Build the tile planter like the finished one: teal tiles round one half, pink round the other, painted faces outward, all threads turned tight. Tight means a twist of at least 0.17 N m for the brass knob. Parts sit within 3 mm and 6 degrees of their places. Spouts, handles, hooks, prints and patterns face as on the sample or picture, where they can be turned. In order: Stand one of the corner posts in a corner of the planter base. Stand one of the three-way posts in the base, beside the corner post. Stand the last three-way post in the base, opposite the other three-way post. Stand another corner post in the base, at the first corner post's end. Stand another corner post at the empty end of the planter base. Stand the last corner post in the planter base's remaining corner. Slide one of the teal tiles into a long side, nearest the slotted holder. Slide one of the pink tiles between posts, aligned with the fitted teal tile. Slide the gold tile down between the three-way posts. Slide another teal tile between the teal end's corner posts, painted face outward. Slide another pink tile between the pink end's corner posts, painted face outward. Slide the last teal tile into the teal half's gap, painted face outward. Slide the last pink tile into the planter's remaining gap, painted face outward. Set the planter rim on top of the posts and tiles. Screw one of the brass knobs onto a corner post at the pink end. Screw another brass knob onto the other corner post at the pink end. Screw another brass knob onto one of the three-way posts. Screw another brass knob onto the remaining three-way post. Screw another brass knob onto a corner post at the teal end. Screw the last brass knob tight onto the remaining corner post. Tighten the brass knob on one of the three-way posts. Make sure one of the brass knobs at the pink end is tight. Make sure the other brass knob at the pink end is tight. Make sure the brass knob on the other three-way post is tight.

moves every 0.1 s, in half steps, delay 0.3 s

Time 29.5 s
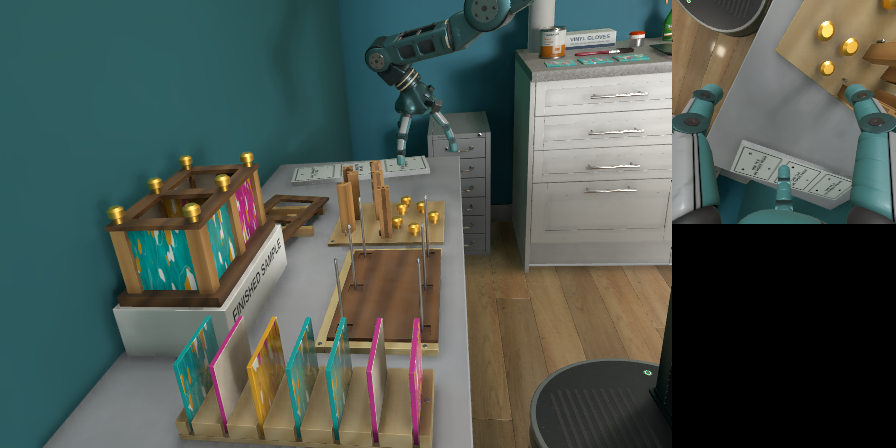C524 R539597577500600500401500510148t500416653i573542653m427542653e575518547

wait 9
R502500502500498500500
R508504512498492500500t500506500i495497500m505497500
R520506526496482499500t500512500i490494500m510494500
R540508550494464499500t500511500i490494500m510494500
R560506570494448499500t500509500i491495500m509495500
R572502574496442499500t500506500i491495500m509495500
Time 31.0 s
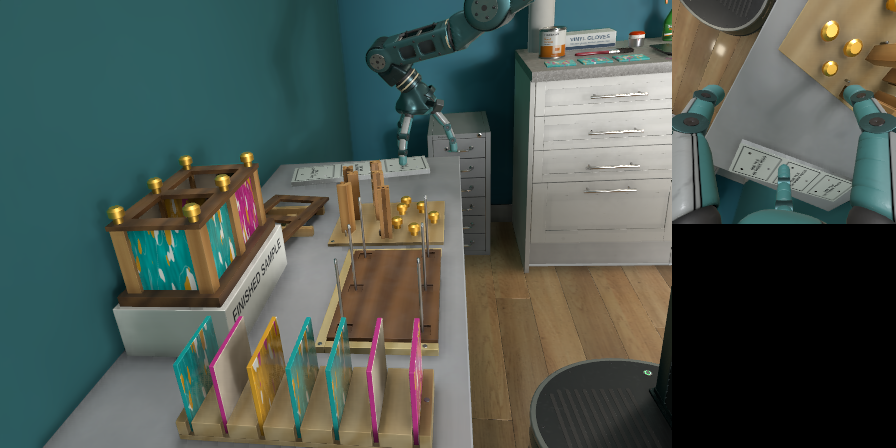C524 R540598578500600499400500506144t500419653i570540653m430540653e575518547

R577498567500442500500t500505500i491495500m509495500
R575496556504446501500t500505500i491495500m509495500
R571494547508452503500t500507500i491495500m509495500
R553492534506466503500t500508500i491495500m509495500
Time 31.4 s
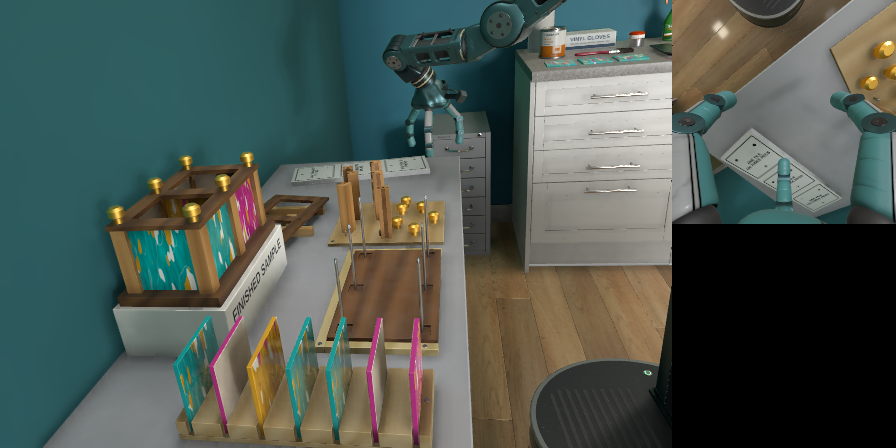C524 R552599592501600495404500471117t500432653i557533653m443533653e584527550

R533494520504480503500t500508500i490494500m510494500
R510498510t500508500i490494500m510494500
R504502503502498500500t500508500i490494500m510494500
R498500502t500508500i490494500m510494500
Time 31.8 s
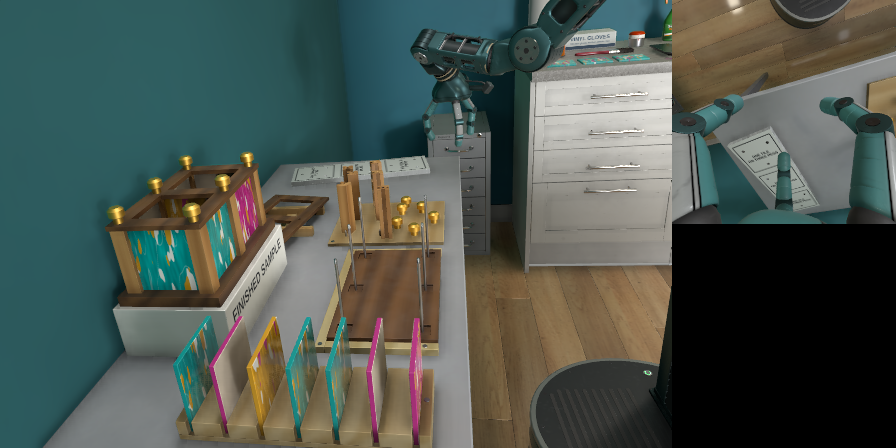C524 R565597601500600499417499444095t500440653i547527653m453527653e598541547

Rt500509500i489494500m511494500
Rt500512500i489494500m511494500
R500496500t500512500i495497500m505497500
R500484500t500513500i496497500m504497500e500484500
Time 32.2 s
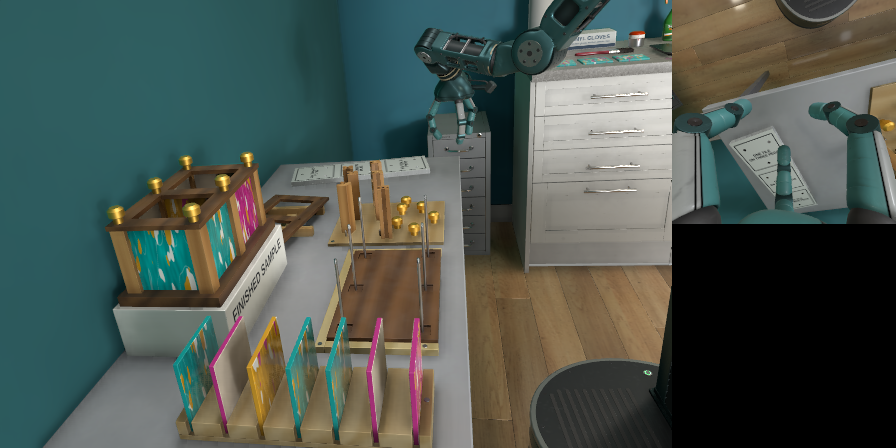C524 R566597601500600500418500443070t500450653i535520653m465520653e600542546

R500466500t500504499i496498499m504498499e500466500
R500452500t500508497i487493495m513493495e500454500
R500448498t500505500i499500500m501500500e500454500
R500452498t500505499i496497498m504497498e500454500
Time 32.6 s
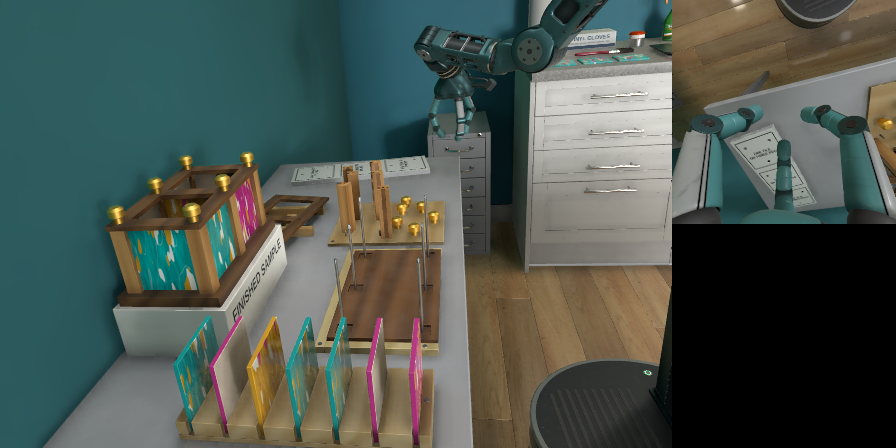C524 R566595601500600500418500443048t500465653i527515653m473515653e600541546

R500462500t500498501i506503502m494503502e500454500
R500480500t500500501e500470500
hold
hold
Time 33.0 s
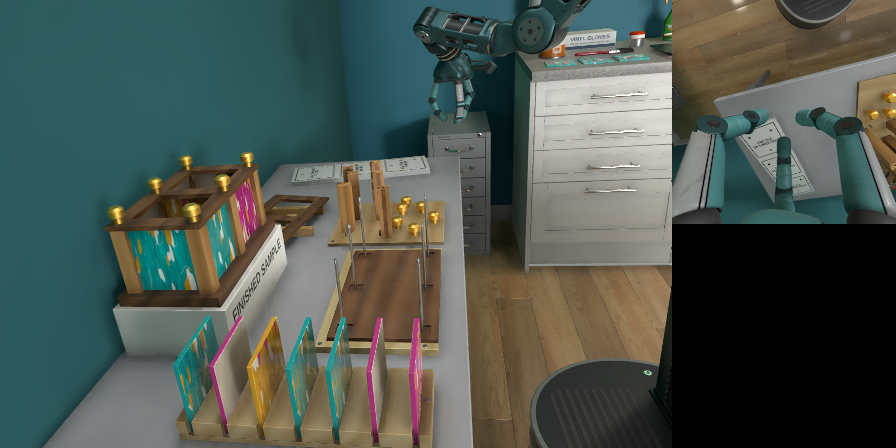C524 R566585601500600500418500443035t500471652i521512651m479512651e600532546

Rt500501500
hold
hold
B502500505
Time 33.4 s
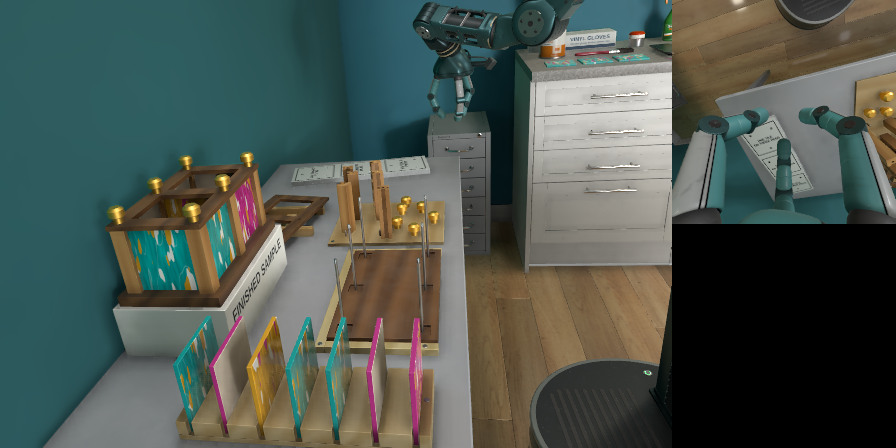C524 R566583601500600500418500443042t500470653i525515652m475515652e600528546

B508500517
B515500534
B522501550
R491502496 B527502562
B532502570
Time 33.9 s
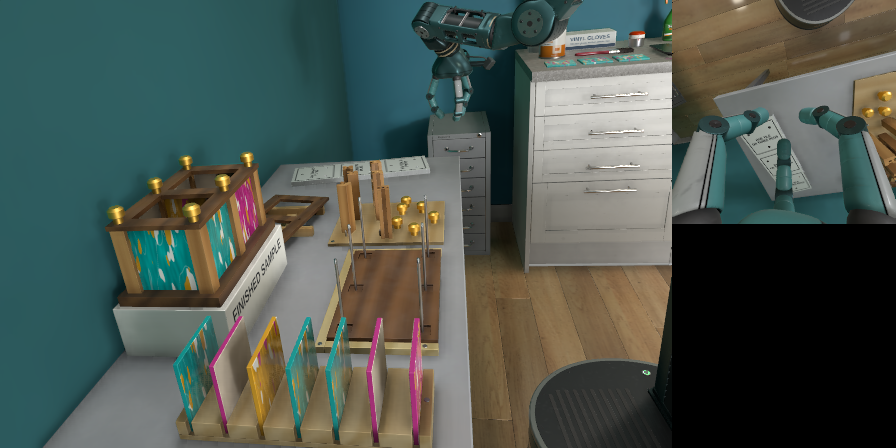C524 R564583600499600500419499441042t500470653i525515652m475515652e598528545

B534502572
B534502574
B532502572
B529502565
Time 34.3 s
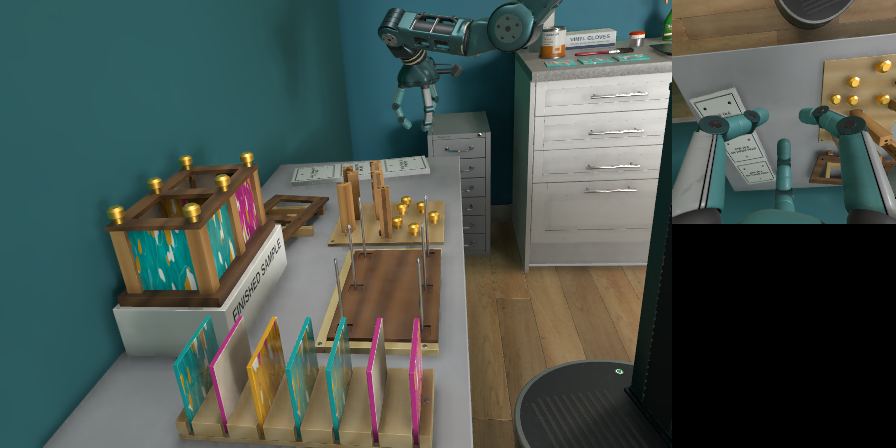C524 R538583583500600500430500429042t500470653i525515652m475515652e582528535

B524501553
B518501540
B511501524
R505498505
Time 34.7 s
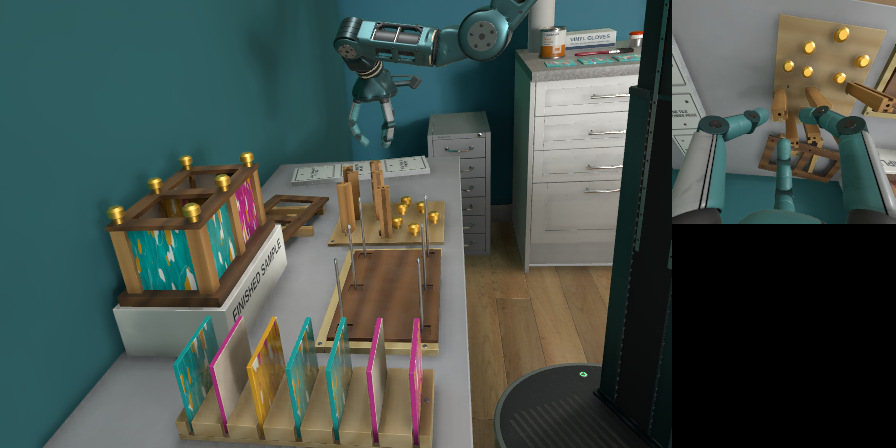C524 R512583556500600500446500416042t500471653i525515652m475515652e564528518

hold
hold
hold
hold
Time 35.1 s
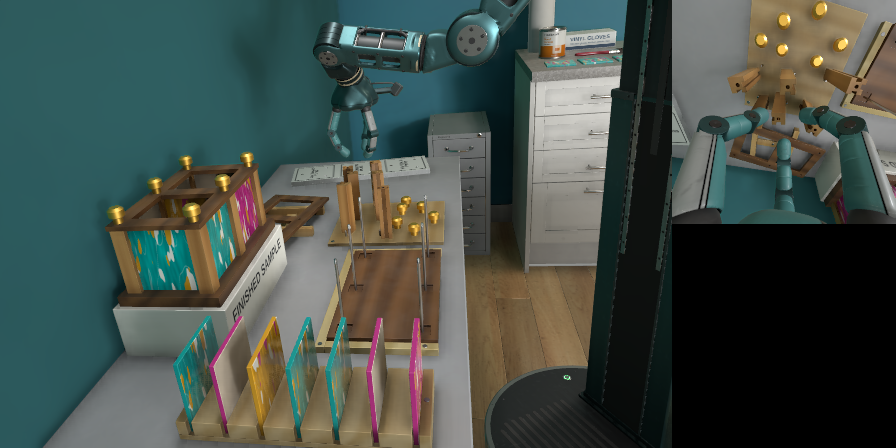C524 R503583544500600500453500412042t500471653i525515652m475515652e559528511

hold
R504504509500502500500
R514506525500506500500
R526512549500512500500
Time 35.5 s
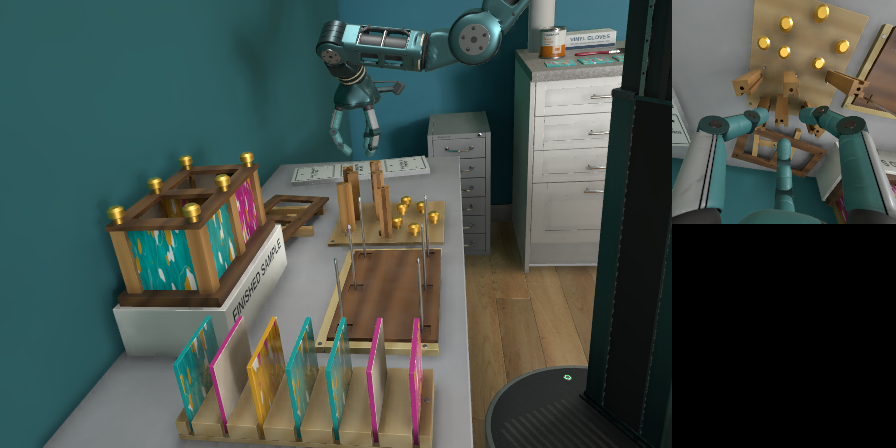C524 R504583545500600500453500412042t500471653i525515652m475515652e559528511

R533520567500516498500
R534526569500518498500
R528528558500516500500
R518526534500512500500
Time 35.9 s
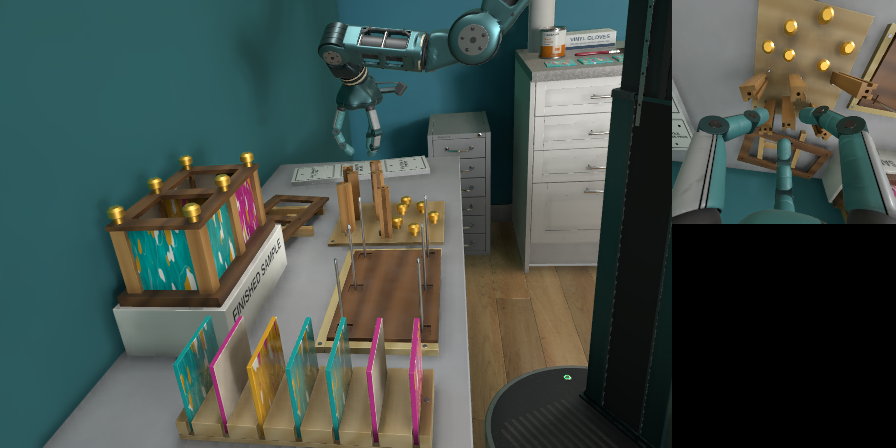C524 R506585550500600500449500414042t500471653i525515652m475515652e560528514

R508522514
R502512500
hold
hold
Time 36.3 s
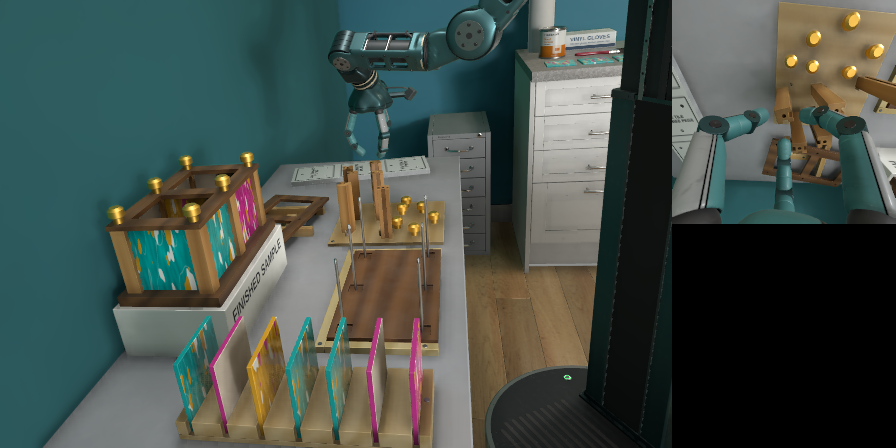C524 R512590562500600499440500420042t500471653i525515652m475515652e561527520

hold
hold
R500506500502500502500
R498516498t500503500i498499500m502499500
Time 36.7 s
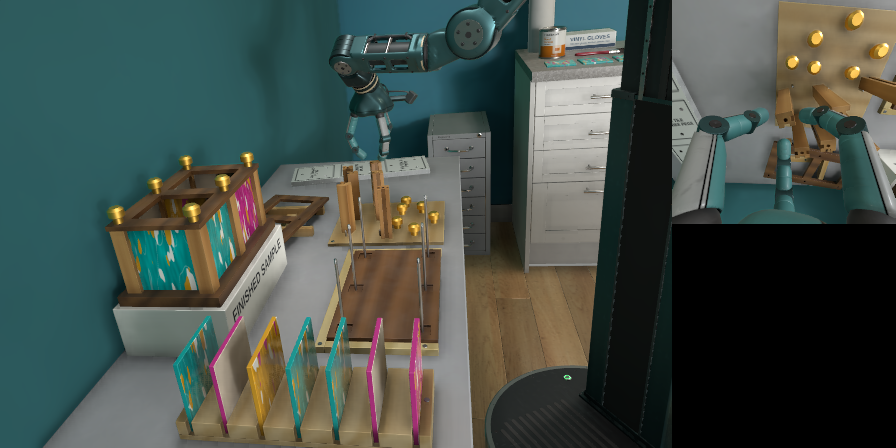C524 R512592562500600500439500420042t500471653i525515652m475515652e560526520

R498528498t500506500i496498500m504498500
R498534498500498500500
R500530500t500506500i496498500m504498500
R500520500t500505500i496498500m504498500
R500510500t500505500i496498500m504498500
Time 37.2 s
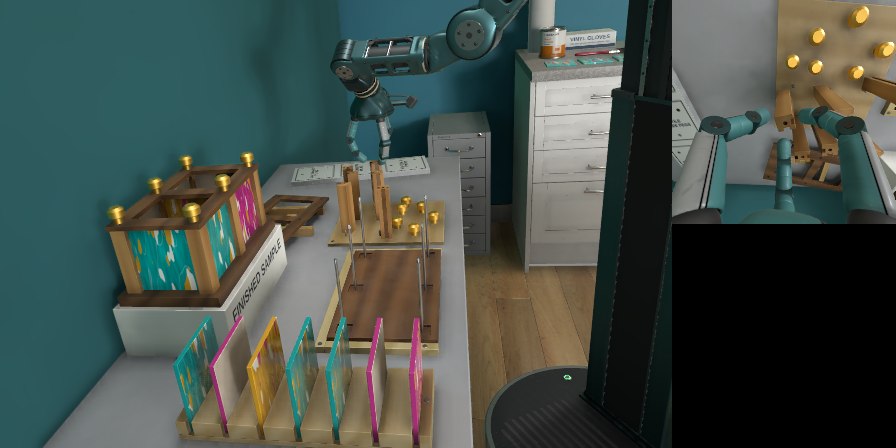C524 R512595562499600500439500420038t500473653i524514652m476514652e560526520

Rt500506500i496498500m504498500
R500500500t500502499i499499499m501499499
Rt500505497i495497497m505497497
Rt500508496i490494495m510494495
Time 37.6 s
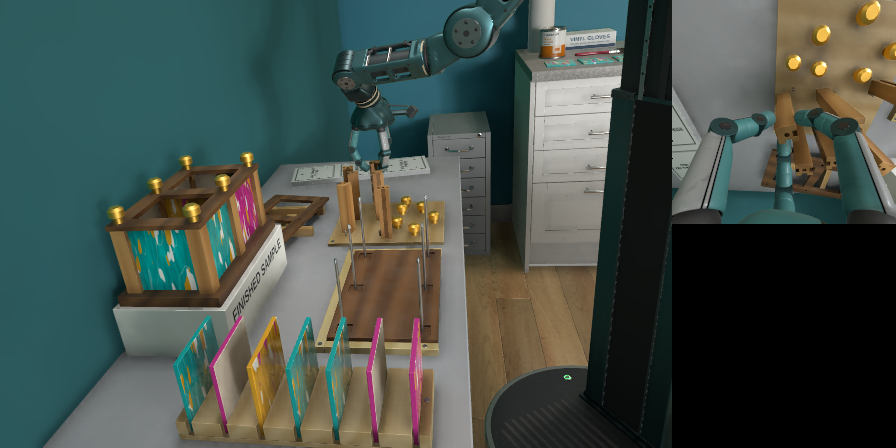C524 R512600562500600500440500420028t500480653i520511653m480511653e560526520

Rt500509496i489494495m511494495
R500498500
R500490500
R503478496500498498500
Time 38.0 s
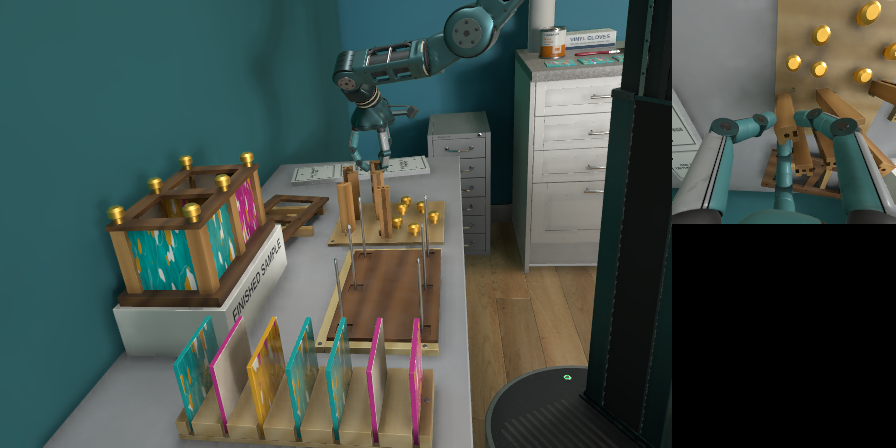C524 R512600562500600500440500420025t500481652i519511652m481511652e560526520

R507458485499488492500
R514440468497474481500
R520426436497458471500
R520418410496446467500
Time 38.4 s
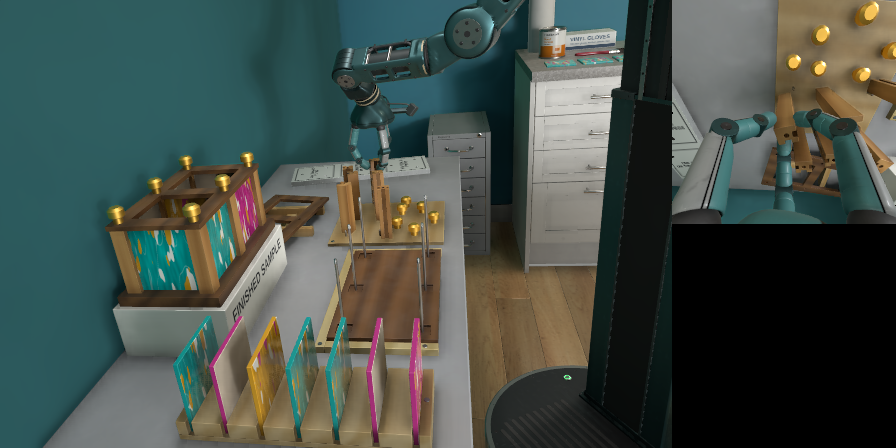C524 R512598562500600500440500420025t500481652i518511652m482511652e560526520

R508422388494442475500
R492428379492442486500
R474436373492444501500
R464442374492444509500
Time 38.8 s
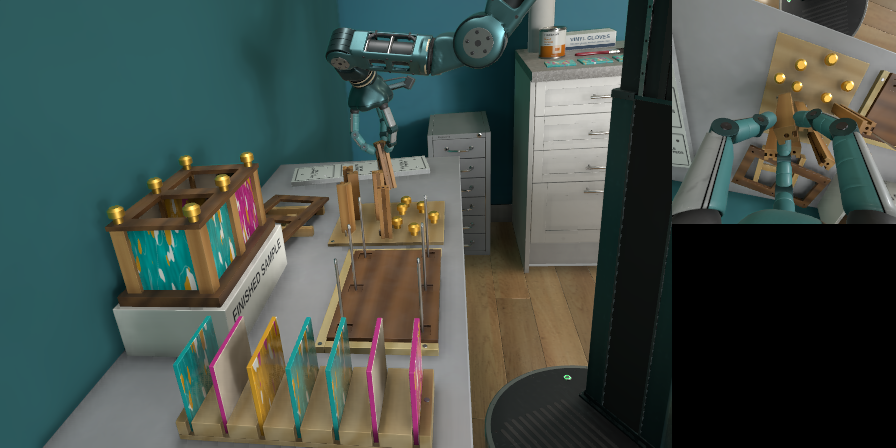C524 R516583550517599501465507407025t500481652i518511652m482511652e563530512

R458450372491444515500
R454456374489444516500
R456466386489446516500
R461474401491450517500
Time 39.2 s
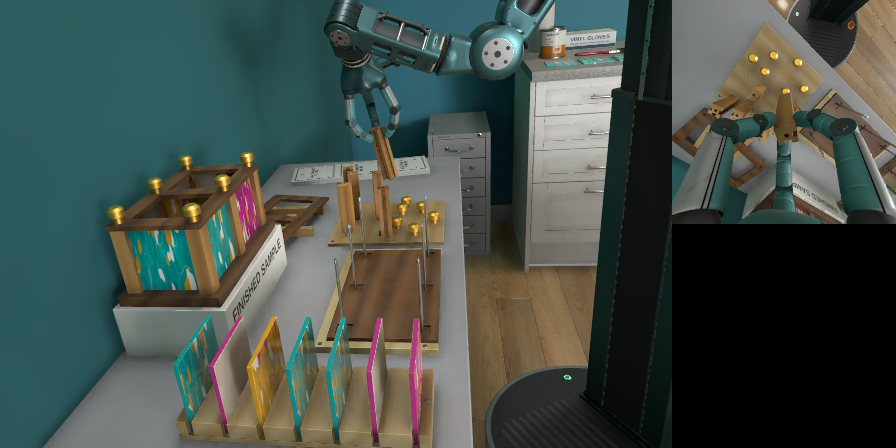C524 R512569525518598505505504400025t500481652i518511652m482511652e565533500

R471490424492458513500
R478502443492466511500
R487512469495480505500
R496514489
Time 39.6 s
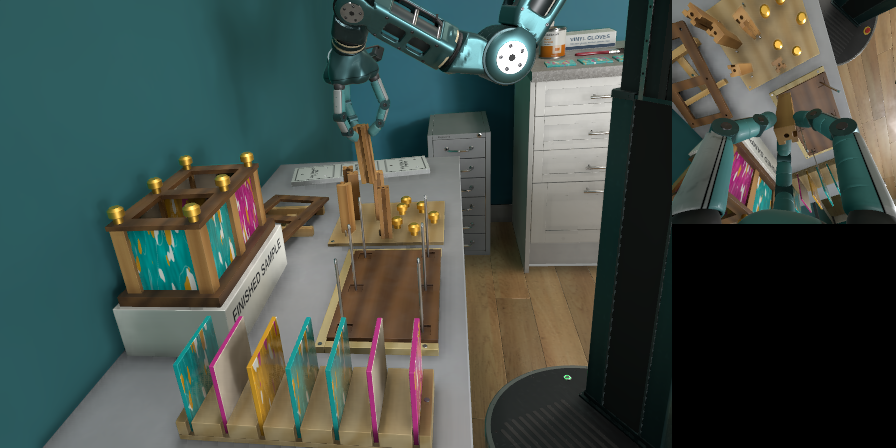C524 R503562501505600503542501409025t500481652i518511652m482511652e566534491

hold
R500504502500500502500
hold
hold
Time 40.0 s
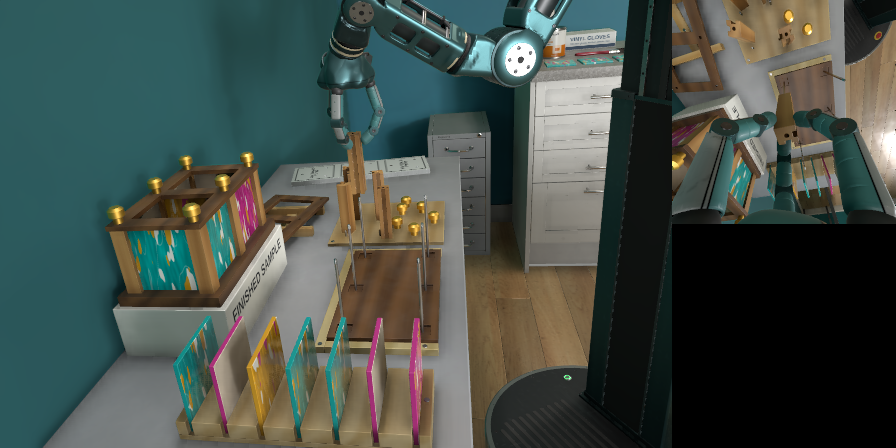C524 R499563493501600500556500417025t500481652i518511652m482511652e567535489

R500498500
hold
hold
R500500502
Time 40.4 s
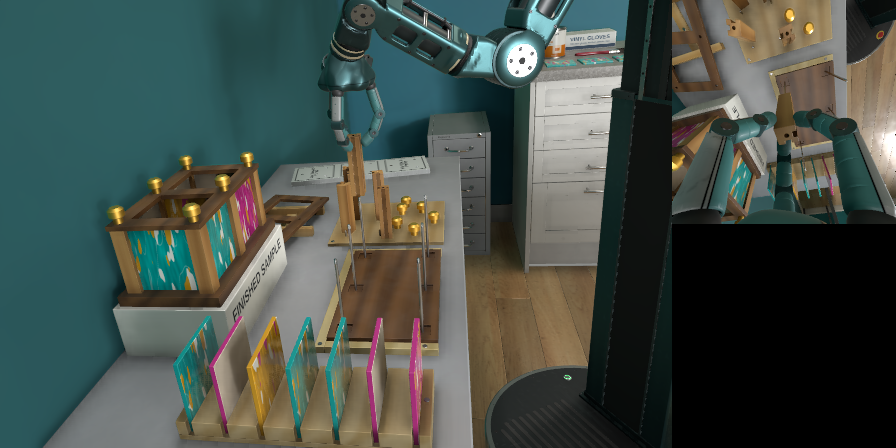C524 R499564493500600500556500417025t500481652i518511652m482511652e568535489

R501502504500498500500
R501504506
R501508504
R500510500
R500510498
R500510498
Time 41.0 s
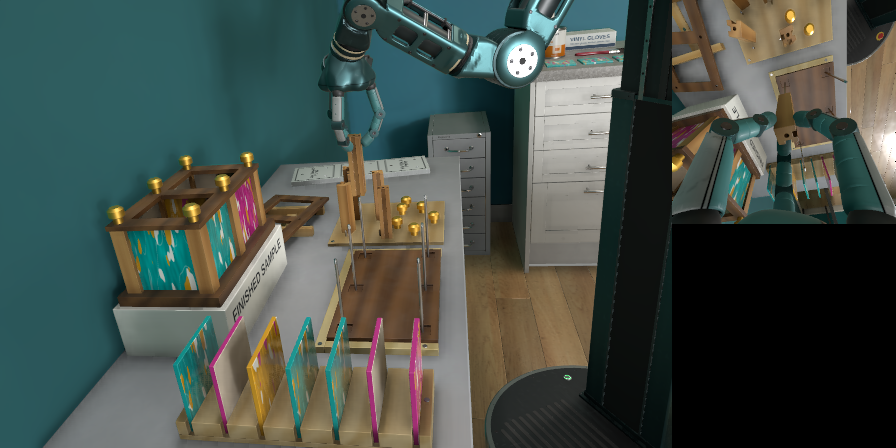C524 R499564494500600500557500418025t500481652i518511652m482511652e568535489

R502510500
R502508500
hold
hold
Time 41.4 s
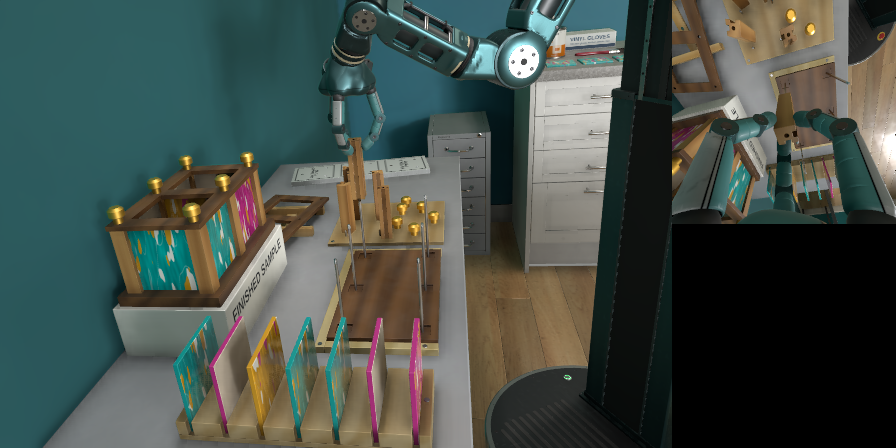C524 R499566494500600500557500418025t500481652i518511652m482511652e569536489

hold
R500516500t500509496i491494496m509493496
R500536500
R500564500i491494496m509493496
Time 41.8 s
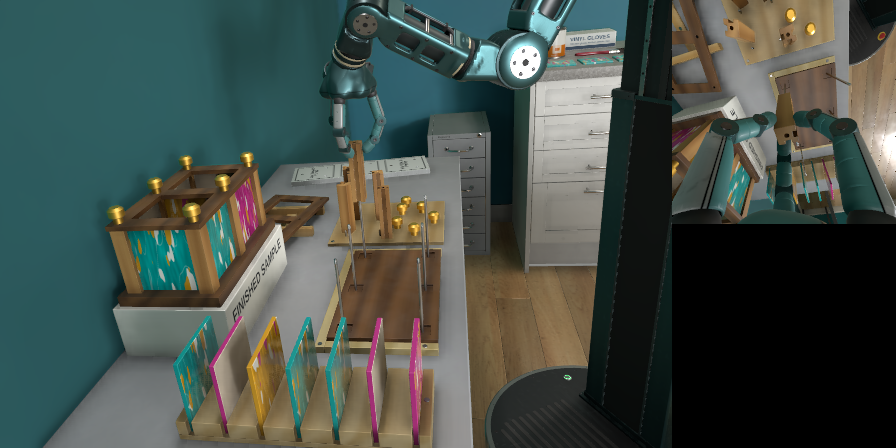C524 R500567494500600500557500418025t500481652i518511652m482511652e570536490

R500586500500500502500i491493496m509493496
R500598500i491493496m509493496
R500594500i491493496m509493496
R500574500i491493496m509493496
